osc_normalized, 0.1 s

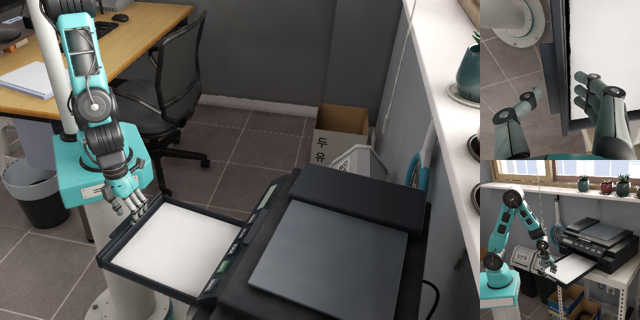R 32 -311 69, 7 -10 -99, 65 -75 12, 43, tips 0 -32 122, 19 25 123, 0 25 123, -19 25 123. Camera -21 -1130 795, 33 74 -59, 92 -40 0

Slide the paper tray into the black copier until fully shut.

[-0.067, 0.070, -0.012, 0.085, 0.067, -0.001, 0.25, 0.000, 0.000, 0.000, 0.000, 0.000, 0.000, 0.000, 0.000, 0.000, 0.000, 0.000, 0.000]
